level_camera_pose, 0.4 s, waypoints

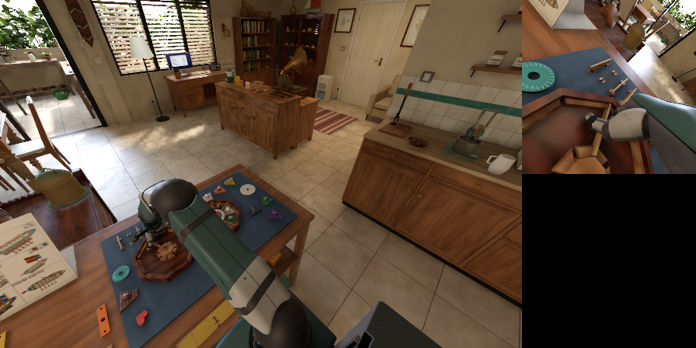R -459 769 489, 20 97 -17, -75 26 60, 0, tips 57 47 114, 21 46 120, 5 40 64. Base. Camera 1650, 0 61 79, 100 0 0
R385692372520597483425526560000t500500500i500500500m500500500 B500500500

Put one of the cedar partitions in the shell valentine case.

R386691373520597483425526560000i500498500
